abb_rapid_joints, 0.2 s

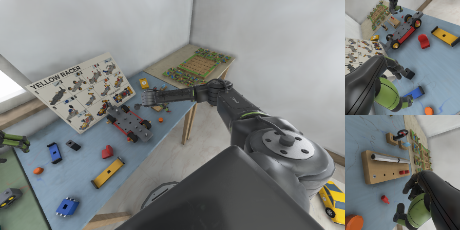R joints 68 35 -87 93 29 -106 76, 515 -277 51, -21 -45 -87, 87 -50 5, 12, tips 17 28 106, 18 66 108, 7 44 74, -10 40 66, -21 39 60. L joints 82 63 -77 74 119 -80 -70, 502 356 179, 1 1 -100, -20 98 1, 45, tips 15 -17 124, 23 -77 126, 6 -77 125, -10 -40 66, -21 -39 60. Torso joints 359. Base. Camera 87 -39 582, 53 -33 -78, -53 -85 0
T_ROB_R: MoveAbsJ [67.5,35.4,-86.7,93.2,29.1,-105.7,76.5], vmax, fine, tool0;
T_ROB_R: g_MoveTo 11.8;
T_ROB_R: Set_thumb [17.5,28.0,106.1];
T_ROB_R: Set_index [17.6,65.8,107.5];
T_ROB_R: Set_middle [6.6,43.8,74.2];
T_ROB_R: Set_ring [-9.6,40.2,65.9];
T_ROB_R: Set_little [-21.0,38.7,59.9];
T_ROB_L: MoveAbsJ [81.5,62.8,-77.1,73.8,118.6,-80.0,-70.1], vmax, fine, tool0;
T_ROB_L: g_MoveTo 44.7;
T_ROB_L: Set_thumb [15.1,-16.9,124.2];
T_ROB_L: Set_index [23.3,-76.6,125.8];
T_ROB_L: Set_middle [6.3,-76.6,125.4];
T_ROB_L: Set_ring [-10.1,-40.4,66.2];
T_ROB_L: Set_little [-21.4,-39.2,59.5];
Set_torso [359.4];
Set_base [0.0,0.0,0.0];

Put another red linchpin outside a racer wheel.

T_ROB_R: MoveAbsJ [65.6,34.5,-87.2,92.0,27.2,-103.7,78.0], vmax, fine, tool0;
T_ROB_R: g_MoveTo 11.9;
T_ROB_R: Set_thumb [17.4,27.8,106.2];
T_ROB_R: Set_index [17.6,65.7,107.5];
T_ROB_R: Set_middle [6.6,43.8,74.4];
T_ROB_R: Set_ring [-9.7,40.4,65.6];
T_ROB_R: Set_little [-20.7,38.6,60.0];
T_ROB_L: Set_thumb [15.4,-16.8,124.9];
T_ROB_L: Set_index [23.3,-76.0,125.5];
T_ROB_L: Set_middle [6.3,-76.2,125.3];
T_ROB_L: Set_ring [-10.1,-40.4,65.7];
T_ROB_L: Set_little [-20.7,-39.1,59.6];
Set_base [0.0,-0.1,0.0];
